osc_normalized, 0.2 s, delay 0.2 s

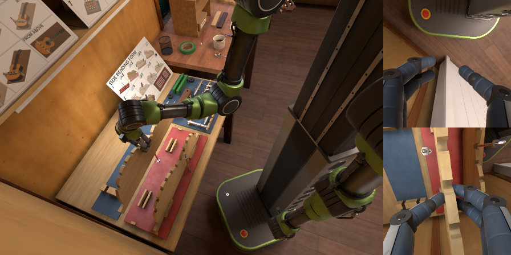R 519 -193 1103, -10 6 -99, -76 63 12, 6, tips 0 -10 144, 12 13 146, -12 13 146. L 35 220 661, 0 0 -100, -100 0 0, 34, tips 0 26 146, 12 -25 147, -12 -25 147. Base. Camera 388 295 1846, -9 -56 -83, -95 30 -10

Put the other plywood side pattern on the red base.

[-0.002, 0.002, -0.176, 0.000, 0.000, 0.000, 1.00, 0.000, -0.008, 0.008, 0.000, 0.000, 0.000, 0.000, 0.000, 0.000, 0.000, 0.000, 0.000, 0.000, 0.000, 0.000, 0.46, 0.000, 0.000, 0.000, 0.000, 0.000, 0.000, 0.000, 0.000, 0.000, 0.000, 0.000, 0.000]
